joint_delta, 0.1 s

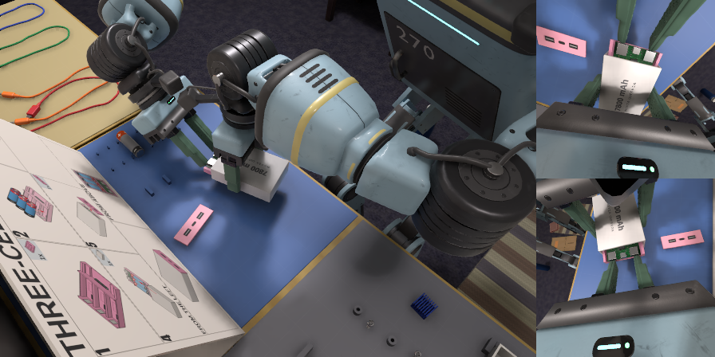R joints 115 36 -91 79 -50 75 -84, 534 -106 47, -33 62 -71, 87 49 1, 30. L joints 119 6 -87 85 87 -93 19, 496 -39 50, -1 1 -100, -87 -50 0, 74. Torso joints 332. Camera 731 326 595, -37 -48 -80, -82 57 4

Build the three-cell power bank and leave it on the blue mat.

R497494501523499482518500 L500498502499497506502492
